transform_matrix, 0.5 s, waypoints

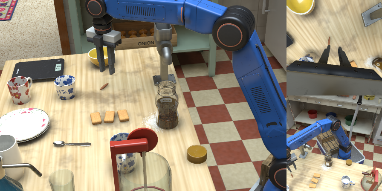R 467 -776 96, 0 0 -100, -13 99 0, 35. Camera 1529 319 946, -64 -55 -54, -63 78 -5
matrix: -0.992 -0.128 0.003 0.467 -0.128 0.992 0.003 -0.776 -0.004 0.002 -1.000 0.096; gripper: 0.035

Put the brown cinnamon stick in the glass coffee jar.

matrix: -0.991 -0.137 -0.002 0.460 -0.137 0.991 -0.004 -0.803 0.002 -0.003 -1.000 0.076
